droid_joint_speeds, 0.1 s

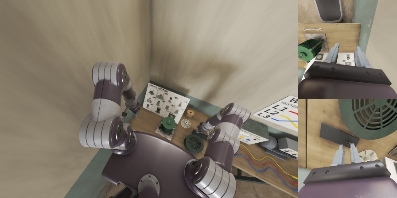R joints 17 97 -27 102 2 8 -47, 437 -300 64, 0 0 -100, -47 88 0, 21. L joints 18 -8 63 110 0 16 -34, 284 263 298, 0 0 -100, 28 96 0, 50. Torso joints 948. Base. Camera 9 27 992, 52 22 -83, 38 -92 0

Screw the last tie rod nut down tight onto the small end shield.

[-0.01, -0.10, -0.01, 0.11, 0.00, 0.01, 0.01, 0.78, 0.00, -0.19, -0.06, 0.07, 0.00, 0.19, 0.00, 0.46, -0.054, 0.000, 0.000, 0.00]
